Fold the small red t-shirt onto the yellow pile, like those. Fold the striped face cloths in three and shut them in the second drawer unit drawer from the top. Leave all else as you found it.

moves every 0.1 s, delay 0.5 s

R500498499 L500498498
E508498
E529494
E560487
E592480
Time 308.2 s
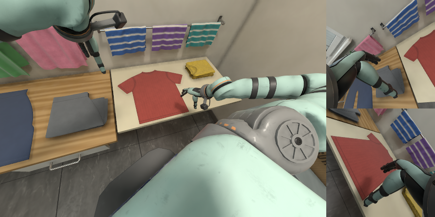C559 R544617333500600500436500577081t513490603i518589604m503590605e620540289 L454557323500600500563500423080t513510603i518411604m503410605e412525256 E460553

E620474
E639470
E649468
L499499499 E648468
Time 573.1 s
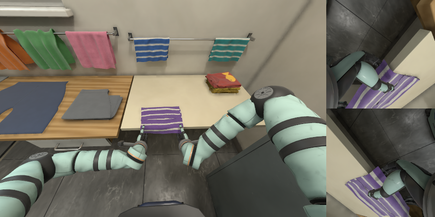C548 R526631326482503598501600497052t513507605i518572605m503572605e575552300 L476637329510499600500400499063t512498604i518423605m504423605e407595270 E497534

L500494491
L501494491
L500493492
L500493492
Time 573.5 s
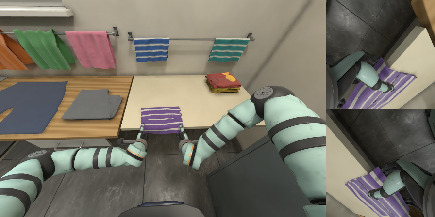C548 R526631326482503598501600497052t513507605i518572605m503572605e575552300 L476634329510500600500400500063t512498604i518423605m504423605e406594270 E497534

L500494493
L501495495
hold
hold
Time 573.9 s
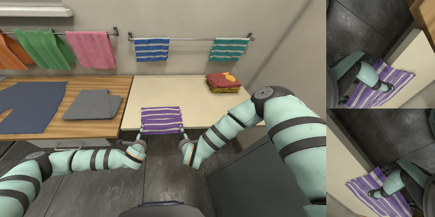C548 R526631326482503598501600497052t513507605i518572605m503572605e575552300 L476632326510500600500400500063t512498604i518423605m504423605e405594269 E497534

L500499499
hold
Rt500502500i500497500m500497500 Lt500496500i500504500m500503500
Rt500504500i500495500m500495500 L500499499t500494500i500507500m500505500
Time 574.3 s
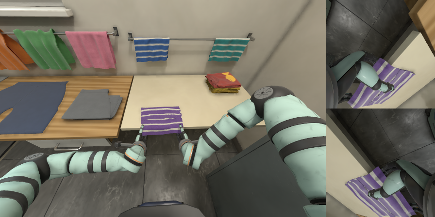C548 R526631326482503598501600497052t513507605i518572605m503572605e575552300 L476630324510500600500400500063t512498604i518423605m504423605e405595269 E497534

Ri500495500m500495500 L500499499499500500500m500505500
R501499499t500503500i500495500m500495500 L500500499t500495500i500506500m500505500
Rt500503500i500495500m500495500 Lt500495500i500506500m500505500
R500500498499499500500t500504500i500495500m500495500 L501500498499500500500i500506500m500505500
Rt500504500i500495500m500495500 Lt500496500i500505500m500505500
Rt500504500i500495500m500494500 L500500499t500496500i500505500m500505500
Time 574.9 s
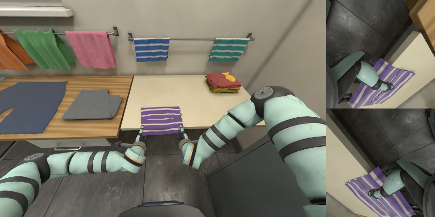C548 R526631326482503598501600497045t513510605i518568605m504568606e575552300 L476630324510500600500400500053t512494604i518428605m504427605e405595269 E497534

R500499499t500505500i500495500m500494500 L500500499t500496500i500504500m500505500
Rt500505500i500495500m500494500 L500500498499500500500t500496500i500504500m500505500
Rt500506500i500495500m500494500 Lt500496500i500504500m500505500
R500499498t500506500i500495500m500494500 L500499499t500496500i500504500m500505500
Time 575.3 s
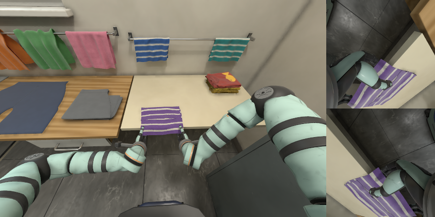C548 R526632326481504598501600496035t513514605i518562605m504562606e575552300 L476631323510502600500400502042t512489604i518435605m504433605e405595269 E497534

Rt500506500i500495500m500494500 L500500499499500500500t500496500i500504500m500505500
R500500499499500500500t500506500i500494500m500494500 Lt500496500i500504500m500505500
Rt500506500i500494500m500494500 L500500499t500496500i500504500m500505500
R501499499t500506500i500494500m500494500 L500500498499500501500t500496500i500504500m500505500
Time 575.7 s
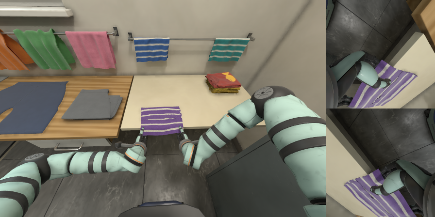C548 R526632326481504598501600496023t513519605i518556605m504554606e575552300 L476631323510502599500400502032t512484604i518440605m504439605e405595268 E497534

Rt500506500i500494500m500494500 L500500498t500495500i500504500m500505500
R500499498t500507499i500494499m500494499 Lt500495500i500504500m500505500
Rt499507499i500493498m500494499 L500500499t500495500i500504500m500505500e501497504
R500499499t499507499 Lt500495500i500504500m500505500
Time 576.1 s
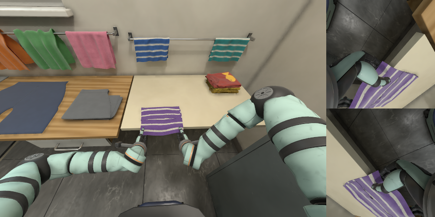C548 R526632326481505598501600495009t513526605i518549606m504547606e575552300 L476632323510503599500400503022t513480604i518445605m504445605e405595268 E497534

Rt500503499 Lt500495500i500504500m500505500
L500498499499500500500t500495500i500505500m500506500
Rt500509497i499498499 Lt500495500i500505500m500506500
Rt500517495i498494498m501494497 Lt500495500i500505500m500506500
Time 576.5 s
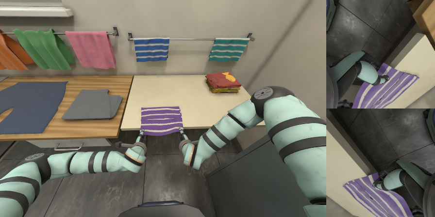C548 R526632325481505598501600495000t513530605i518544606m503542607e575552300 L476633323510504599501400504011t513474605i518450605m504451606e405595269 E497534

Rt501524491i498489495m501492495 Lt500494500i500506499
Rt502525490i499487494m501491495 Li500507498
Lt501488496i499507497m500506497
Lt501480493i498512495m500509495
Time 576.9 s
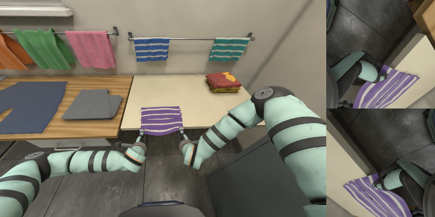C548 R526632325481505598501600495000t513529606i518542605m503541607e575552300 L476633323510505599501400505001t513469605i518455606m504457606e405594269 E497534

Lt502474489i497516493m501511493
Lm501511494
hold
hold
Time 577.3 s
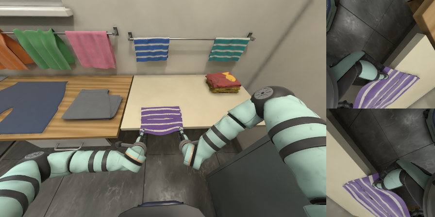C548 R526632325481505598501600495000t514530606i517542605m506542607e575552300 L476633323510505599501400505000t513470606i519457606m504458608e405594269 E497534

hold
hold
Lm497509495
R500498499499500500500
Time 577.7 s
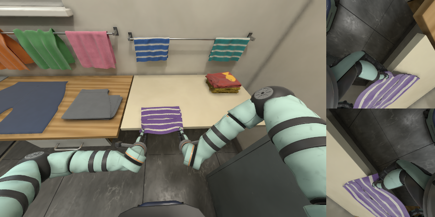C548 R526632325481505598501600495000t514530606i517542605m506542607e575552300 L476633323510505599501400505000t513470606i519460605m506459607e405594269 E497534

R500497499497500499500 L500497499497499500500
R500495500494500498500 L500494500494499500500
R500492501491500498500 L500491501491500501500
R500490501488500498500 L500490502488500501500
R500490501487500497500 L501490502487500501500i497512494
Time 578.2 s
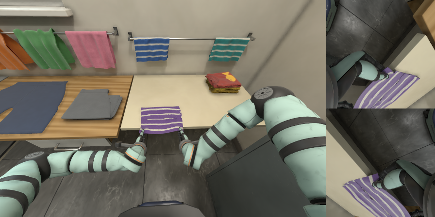C548 R526632325481505598501600495000t514530606i517542605m506542607e575552300 L476633323510505599501400505000t514470606i519460605m507459607e405594269 E497534

R500490501487500497500 L501490502487500501500
R500490502486501497500 L500490502486500501500
R500491502486501498500e497477497 L500490502486500502500i498513494
R500492502487500498500e502484496 L500491503487500502500
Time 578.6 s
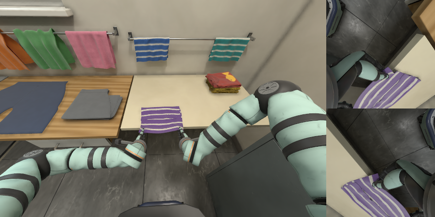C548 R526631326482517597503599484000t514530606i517542605m506542607e575543300 L476631323509516598501401516000t513470606i519460605m507459607e405591272 E497534

R500492502487500497500e499486497 L500492504487500501500
R499491503487500497500e498485497 L501491503487500501500
R500493503487500497500e499492498 L500493502486500501500
R500491503487500498500 L500491504487500501500
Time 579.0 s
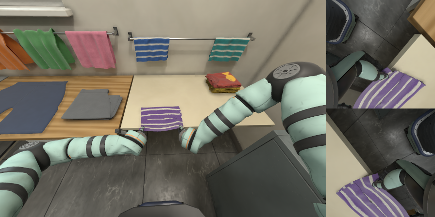C548 R526628326483537591507593464000t514530606i517542605m506542607e574532298 L476628324509536593503407536000t513470606i518460605m507459607e406585277 E497534

R500494502487500498500 L500493503487500502500
R500493503487500497500 L500492503487500502500
R500493504487500497500 L500493504486500501500
R499494504486500498500 L500494504486500501500
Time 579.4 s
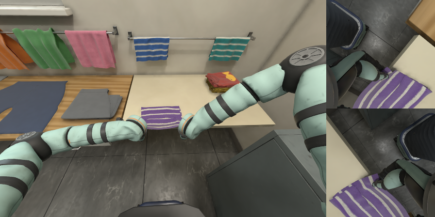C548 R526625327485553583510585448000t514530606i517542605m506542607e574527297 L476625325508552585505415552000t513470606i518460605m507460606e408580280 E497534

R499494504486500498500 L500494504487500501500
R500494504487500497500 L501494504487500501500
R500495503488500497500 L500494504488500501500
R500496503490500498500 L499496503490500501500
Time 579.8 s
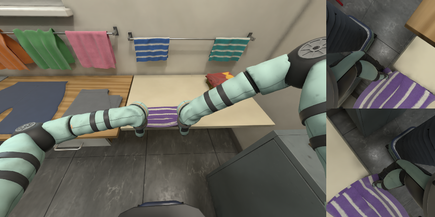C548 R526623329487571570513571431000t514530606i517542605m506542607e573524296 L476623326506571571507429570000t513470606i518460605m507460606e412572285 E497534

R500497502493500499500 L500497502493500501500
hold
R500498499499500500500
L500498499500500500500
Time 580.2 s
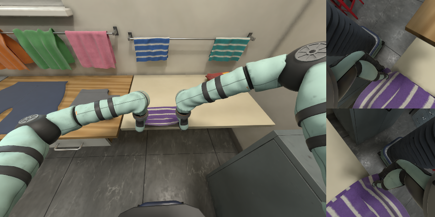C548 R526622330490584554516555418000t514531606i517542605m506542607e572527297 L476622328505584555508445583000t513470606i518460605m507460606e417568289 E497534

hold
hold
hold
B501500500
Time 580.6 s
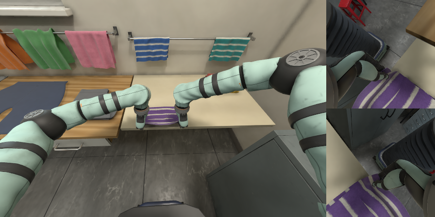C548 R526621331491588546516547413000t514531606i517542605m506542607e572529298 L476621329504588547508453588000t513470606i518461605m507460606e419567290 E497534

B509500500
R500499499 B523500500
B534500500
B540500500
B540500500
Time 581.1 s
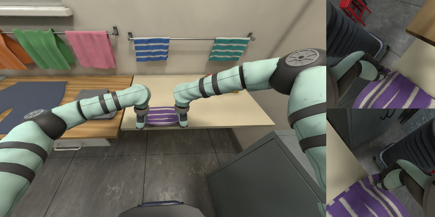C548 R526621331491588546516547413000t514531606i517542605m506542607e572529298 L476621329504588547508453588000t513470606i518461605m507460606e419567290 E497534

B533500500
B520500500
L500494493
hold
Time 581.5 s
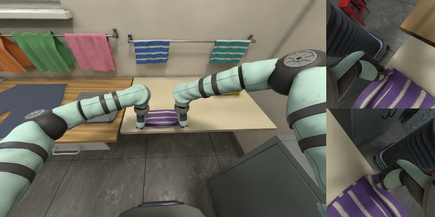C548 R526622332491588546516547413000t514531606i517542605m506542607e571530302 L476622330504588547508453588000t513470606i518461605m507460606e419567293 E497534

hold
hold
hold
hold
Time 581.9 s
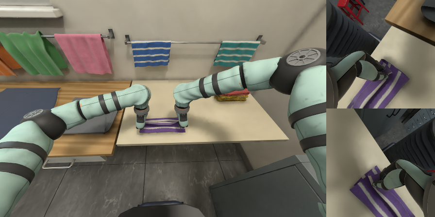C549 R526621330491589545516546413000t514531606i517542605m506542607e572528295 L476621327504588547508453588000t513470606i518461605m507460606e418566287 E497534

hold
hold
hold
hold
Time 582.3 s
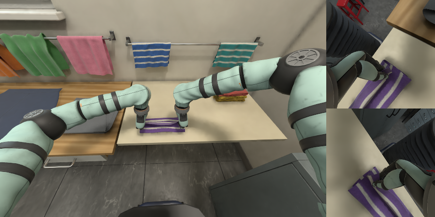C548 R526621331491588546516547413000t514531606i517542605m506542607e572529298 L476621329504588547508453588000t513470606i518461605m507460606e419567290 E497534

hold
R500499501498500500500 L500498501498500500500
R500498502496500499500 L500498502496500500500
R500499504494500498500 L500499504494500501500
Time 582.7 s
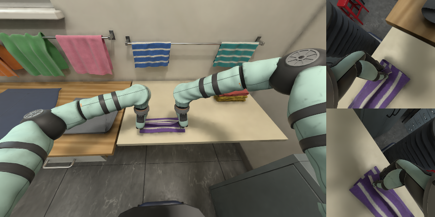C548 R526621331491588546516547413000t514531606i517542605m506542607e572529298 L476621329504588547508453588000t513470606i518461605m507460606e419567290 E497534

R499500506493500498500 L500500506492500501500
R499500507492500499500e492520505 L499500507491500501500
R500501507491500499500e491523505 L500501507491500501500
R500502507492500498500e487521504 L500502507491500501500
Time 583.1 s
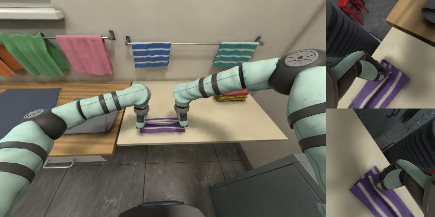C548 R526621331491589545516546412000t514531606i517542605m506542607e572530298 L476621329504589546508454588000t513470606i518461605m507460606e419567290 E497534

R499502506492500498500e485521503 L500501506492500500500
R499503506492501498500e483523503 L499503506492500500500
R499504507493500498500e482525502 L499504507492500501500
R500505507493500499500e481527501 L500505507493500501500
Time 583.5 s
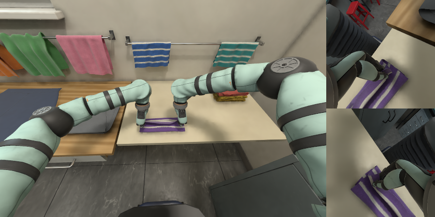C548 R525622334494594533517533407000t514531605i517542605m506542607e568537300 L476622332503594533509467594000t513470606i518461605m507460606e427565292 E497534

R500505505494500499500e481527499 L500505505494500501500
R500505503496500499500e483525498 L500504503496500501500
R500503501497500499500e485520498 L500502501497500501500
R500501500e490513499
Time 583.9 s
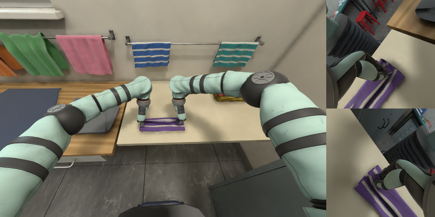C548 R525624337496598520518520404000t514531605i517542605m506542607e561546301 L476624335502598520509480598000t512470606i518461605m507460606e436565294 E497534

hold
hold
hold
hold
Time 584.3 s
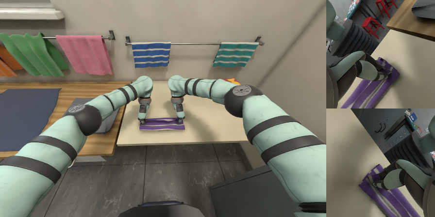C548 R525627340497599511518511402000t514531605i517543605m506542607e555555301 L476627338501599511509489599000t512470606i518461605m507460606e448566293 E497534

hold
L499498497
hold
hold
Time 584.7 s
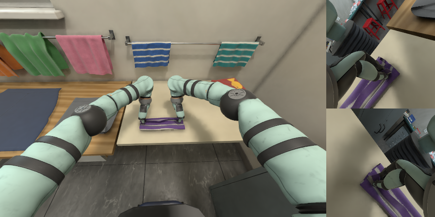C548 R525627340498599510518511402000t514531605i517543605m506542607e555556301 L476627338501599510509490599000t512470606i518461604m507460606e448566293 E497534

hold
hold
hold
hold
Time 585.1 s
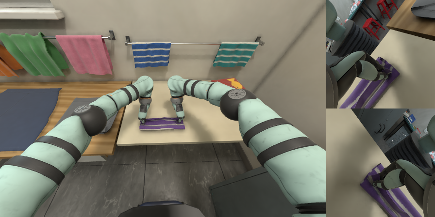C548 R525627340498599510518511402000t514531605i517543605m506542607e555556301 L476627338501599510509490599000t512470606i518461604m507460606e448566293 E497534

hold
hold
hold
R501498497 L499497496
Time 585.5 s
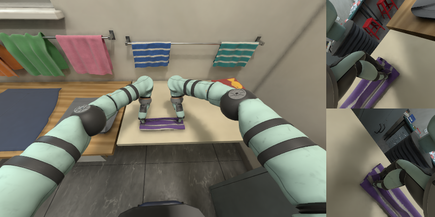C548 R525627340498599510518511402000t514531605i517543605m506542607e555556301 L476627338501599510509490599000t512470606i518461604m507460606e448566293 E497534

R501497495 L499497495
R501496494e503504500 L500496494500501499500
R501496493e505505500 L500496492
R501497492e505504501 L500497492
R500498492499500500500e503505500 L499498492
R500499492e502506500 L499498492499500500500
R501499493499500499500e501506499 L500499493
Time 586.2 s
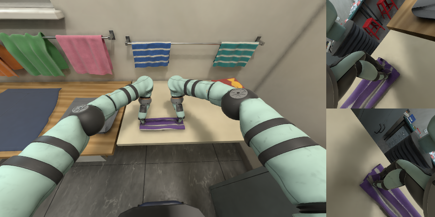C548 R525627339498599511518511402000t514531605i517543605m506542607e557555301 L476627337501599510509490599000t512470606i518461604m506460606e445566294 E497534

R501499494e499507499 L500499494499500500500
R500500495499500500500e498507499 L500499495
L500499496499500500500
hold
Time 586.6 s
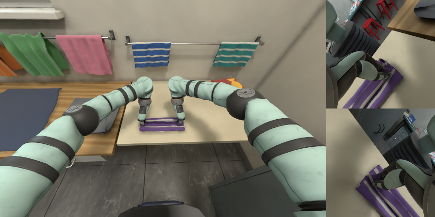C548 R525626337498599510518510402000t514531605i517543605m506542607e561556301 L476626334501599510510489599000t512470606i518461604m506460606e441566294 E497534

hold
hold
hold
hold
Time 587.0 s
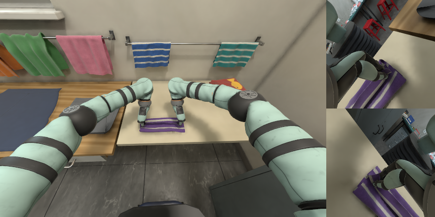C548 R525627335499600509518509402000t514531605i517543605m506542607e562557301 L476627333501600509510491599000t512470606i518461604m506460606e440567294 E497534

hold
R500498500t500521492i499490496m498492495 L499498500501500500500t502476491i498509496m498507496
R500498501501500500500t499508496i500501499m498501497 L499498501t501490496i500497500m498498499
R500498501t499491499i501515500m498517500e498507498 L499498502501500500500t501508499i501481503m498483501
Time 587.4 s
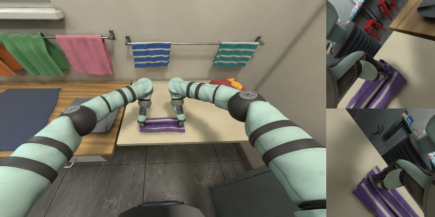C548 R525627335499600509518509402000t514531605i517543605m506542607e562557300 L476627333501600508510491599000t512470606i518461604m507460606e440567294 E497534

R501498501501500500500t499483499i501519500m499524501e498509499 L500498502t500516499i502477501m498479500
R501498502502500500500t499481500i501519500m499519500 L500498502502500500500t500518499i501477500m498483499
R500498502t499489500i500510500 L499497502t500511499m499489499
R499497502501500501500t500496500 L499497501501500500500i500494498
R500497502 L500498501501499500500i500499499
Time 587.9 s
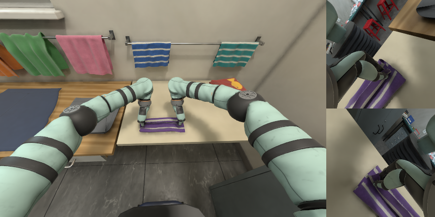C548 R525627336498600509518509402002t514532604i517547605m504546606e562558300 L476627334501600510510490599001t513470605i517457606m505455606e441566294 E497534

R500498501501500500500 L500498502502499500500t500500501
R500498501502500500500 L499498502
R500498502 L499498502501500500500t500499500
R500498501501500500500 L500497501501500500500
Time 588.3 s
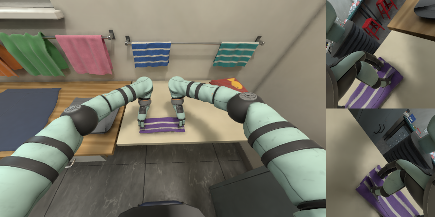C548 R525626337498599511518511402037t513515604i518564605m503564606e562559300 L476626335502599511510489599037t513486604i518435605m504437605e442566294 E497534

R500498500
L500498499501500500500
hold
hold
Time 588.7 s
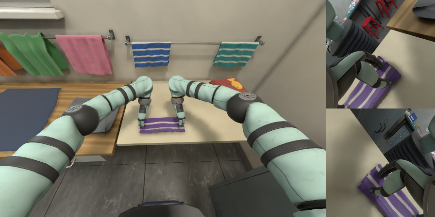C548 R525626339498599513518513403037t513515604i517564605m503564606e561559300 L476626337501599513509487599037t513486605i518436605m504436605e443566294 E497534

R501495499503500501500 L499495499503500500500
R501491501506500502500 L499491500505500500500
R500487501509500502500 L499486500508500499500
R500485501511501502500 L499484500511500498500
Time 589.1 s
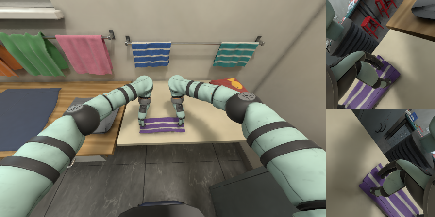C548 R525626339498599513518513403037t513515604i517564605m503564606e561559300 L476626337501599514509486599037t513485604i518436605m504436605e443566294 E497534

R500484501513501502500 L499484500513500499500
R500484501514500503500 L499484500514500499500
R500484500514500503500 L499484500514500498500
R500485500513500503500 L500485500514500498500
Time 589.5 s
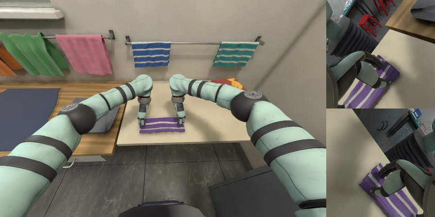C548 R525623340496598522518522404037t513515604i517564605m503565606e566556300 L476623338502598521509478597037t513485604i518436605m504436605e437564294 E497534

R501486500513500503500 L500486499514500499500
R501487499513500503500 L499487499513500499500
R500489498511500502500 L499489499511500499500
R500492498508500501500 L500492498508500499500
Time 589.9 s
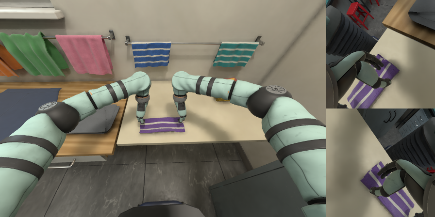C548 R525616342492591542516542411037t513515604i517564605m503565606e576551299 L475616340504591542509458590037t513485604i518436605m504436605e426562293 E497534

R500495499504500501500
hold
hold
L500498499
